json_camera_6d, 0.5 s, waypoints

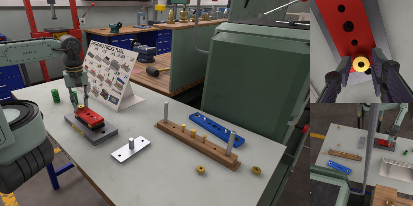R -314 7 819, -2 88 47, -89 20 -41, 30. Base. Camera 485, 2 -88 -47
{"arm": {"position": [-0.314, 0.007, 0.819], "rotation": [0.456, 0.430, -0.779, -0.890, 0.197, -0.412], "gripper": 0.030}, "base": [0.000, 0.000, 0.000]}

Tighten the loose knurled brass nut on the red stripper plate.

{"arm": {"position": [-0.314, 0.007, 0.819], "rotation": [1.000, 0.021, 0.004, -0.006, 0.470, -0.883], "gripper": 0.030}, "base": [0.000, 0.000, 0.000]}
